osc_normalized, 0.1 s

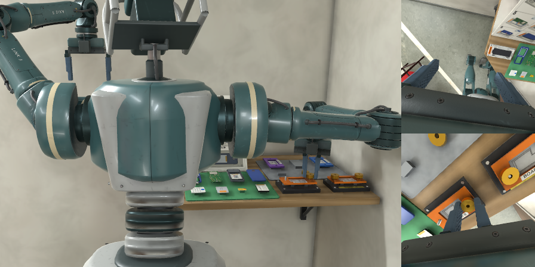R 324 -475 901, 0 0 -100, -38 -93 0, 24. L 408 240 1206, 0 0 -100, 0 -100 0, 110. Base. Camera -809 -69 1312, 97 -4 -23, -4 -100 1

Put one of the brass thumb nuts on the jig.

[-0.003, 0.001, 0.000, 0.000, -0.006, -0.336, 0.74, 0.000, 0.000, 0.000, 0.000, 0.000, 0.000, -1.00, 0.000, 0.000, 0.000]
